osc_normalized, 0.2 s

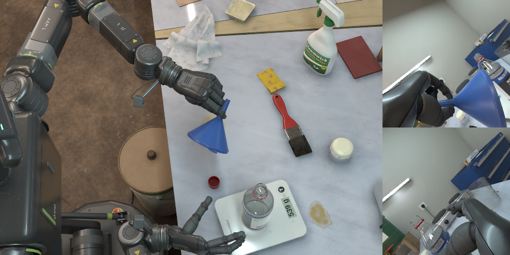R 473 -94 200, 86 51 -4, 51 -85 13, 96, tips 15 -12 123, 21 106 124, 4 107 125, -13 107 122, -28 104 102. L 507 162 253, 60 -33 -73, -53 53 -67, 3, tips 15 -34 124, 22 -59 125, 6 -45 63, -10 -42 57, -22 -41 52. Camera 427 -381 1231, 0 46 -89, 99 -13 -7

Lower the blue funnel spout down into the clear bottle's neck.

[-0.002, -0.002, -0.002, 0.000, 0.000, 0.000, -1.00, 0.000, 0.000, 0.000, 0.000, 0.000, 0.000, 0.000, 0.000, 0.000, 0.000, 0.000, 0.000, 0.000, 0.000, 0.000, 0.038, -0.150, 0.127, -0.377, 0.199, -0.004, 1.00, 0.009, -0.002, -0.004, 0.000, 0.000, 0.000, 0.000, 0.000, 0.000, -0.001, -0.007, -0.006, -0.002, -0.006, -0.005]
